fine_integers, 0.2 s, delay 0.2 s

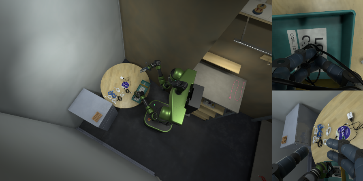R 494 -298 415, 70 46 -55, -1 -76 -66, 30, tips 0 -24 145, 12 23 146, -12 23 146. L 463 -67 40, 0 0 -100, 97 -26 0, 0, tips 0 3 145, 12 -11 148, -12 -1 146. Base. Camera 243 548 1984, 13 -34 -93, -93 -38 1
49405,-29817,41490,-22832,3596,-9166,3018,0,-2404,14514,1152,2328,14632,-1151,2320,14619,46306,-6696,3966,-24939,-19105,1,0,0,286,14466,1151,-1082,14801,-1152,-107,14586,0,0,0

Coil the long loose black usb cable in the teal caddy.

49408,-29819,41488,-22834,3594,-9170,3021,0,-2440,14541,1152,2337,14626,-1151,2330,14614,46322,-6759,3998,-25123,-18933,29,0,0,-309,14180,1151,-87,14397,-1152,214,14414,16,-13,-2
